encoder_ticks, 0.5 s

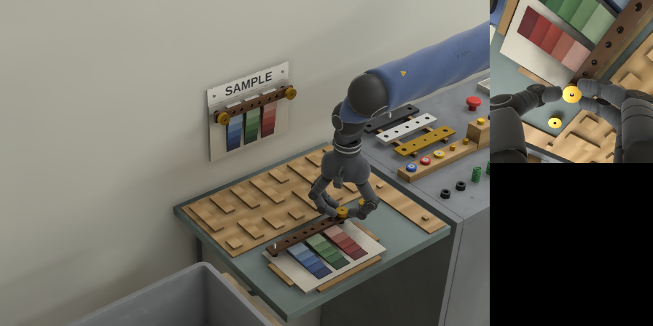R joints 136 32 -117 119 -71 33 149, 632 -128 37, 0 0 -100, 91 42 0, 22, tips 0 -25 158, 15 18 161, -15 22 160. Torso joints 429. Base. Camera -318 1038 1225, 61 -55 -57, -67 -74 0
3600,2412,713,3405,1242,2423,3738,22,0,-25,158,15,18,161,-15,22,160,429,0,0,2048

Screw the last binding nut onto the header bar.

3600,2413,712,3405,1241,2424,3739,34,0,-29,159,15,28,160,-15,27,160,429,0,0,2048
